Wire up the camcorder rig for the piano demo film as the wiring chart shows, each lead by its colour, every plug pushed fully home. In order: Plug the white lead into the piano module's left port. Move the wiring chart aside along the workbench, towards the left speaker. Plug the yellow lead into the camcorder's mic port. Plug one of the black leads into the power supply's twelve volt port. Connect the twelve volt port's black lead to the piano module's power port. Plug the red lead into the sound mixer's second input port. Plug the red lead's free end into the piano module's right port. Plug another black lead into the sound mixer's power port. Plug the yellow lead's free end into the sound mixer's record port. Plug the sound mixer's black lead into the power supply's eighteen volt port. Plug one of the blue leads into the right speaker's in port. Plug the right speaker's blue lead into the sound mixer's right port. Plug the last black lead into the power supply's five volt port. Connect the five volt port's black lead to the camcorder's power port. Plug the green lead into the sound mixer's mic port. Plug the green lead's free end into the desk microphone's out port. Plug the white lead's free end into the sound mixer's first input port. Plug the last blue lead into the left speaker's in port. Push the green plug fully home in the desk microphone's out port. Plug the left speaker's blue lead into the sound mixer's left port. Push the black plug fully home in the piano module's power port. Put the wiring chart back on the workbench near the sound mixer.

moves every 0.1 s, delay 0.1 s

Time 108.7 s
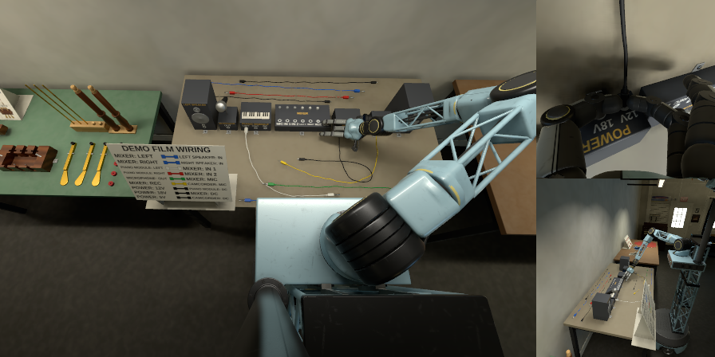C569 R591772416464584541409459502005t500483656i530594676m500512660r470594676e649615339 E500569

Rm500501500
Rt500499500m500501500
Rt500498500m500501500
Rt500496500i500502499m500503500r500502499
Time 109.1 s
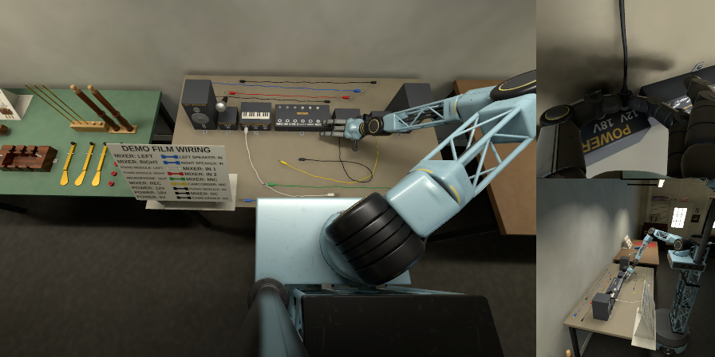C569 R591771416464584541409460502007t500482656i530594676m500513661r470594676e649615339 E500569

Rt500493501i500511494m500508500r500511495
Rt500495501i500519489m500508499r500516491
Rt500498501i500520488m500504499r500520488
Rt500501501i500517488r500518488
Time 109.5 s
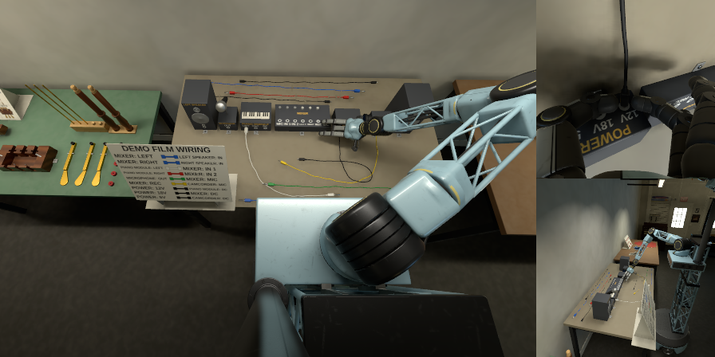C569 R591772416464584541409459502020t500477657i530608669m500520660r470606670e649615339 E500569

R499501498i500511492m500499500r500513490
R498503497i500507494r500508494
R498504496i500504497
R499504496i500502498
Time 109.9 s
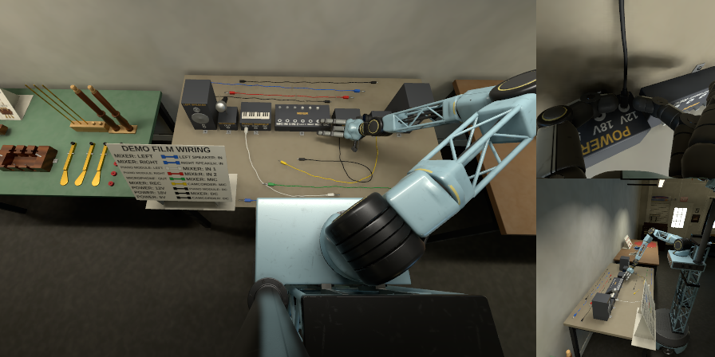C569 R590772416464583541409459502019t500478657i530622659m500520660r470623659e649615339 E500569

R500503497i500501499
hold
hold
Rr500500499
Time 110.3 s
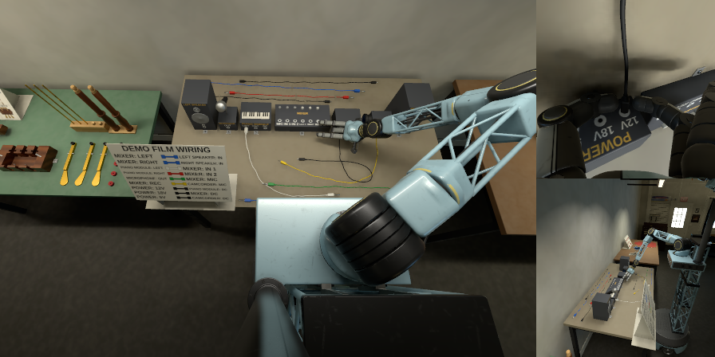C569 R590773415464584541409459502018t500478657i530621660m500520660r470624657e648615340 E500569

Rt500501500m500498500
Rt500505500m500495500
hold
Rm500495500
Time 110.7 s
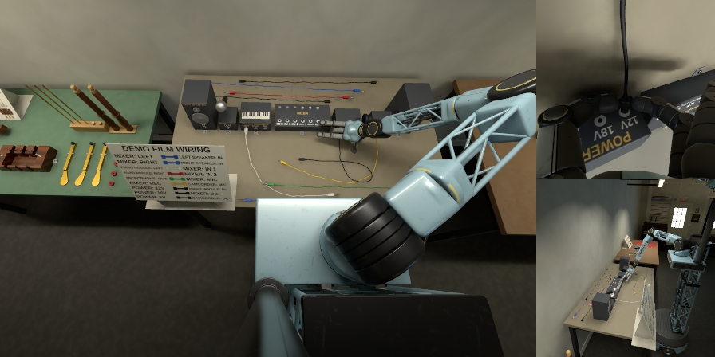C569 R590773415464584541409459502015t500479658i530621661m500518660r470620661e648615340 E500569

Rt500503500m500495500
Rt500501499m500496498
Rt500508495i500501499m500485491r500502498
Rt500515490i500497502m500476483r500498501
